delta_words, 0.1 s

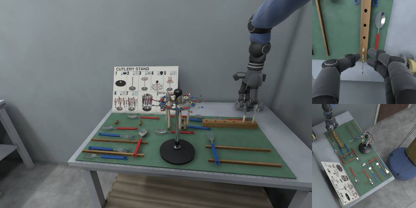R 423 370 691, 1 100 0, 15 0 99, 18, tips 0 -21 177, 15 19 178, -15 19 178. Base. Camera 504, -2 44 90, 100 5 0

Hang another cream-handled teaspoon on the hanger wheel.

R right 0 close 5t500505500i500495500m500497500
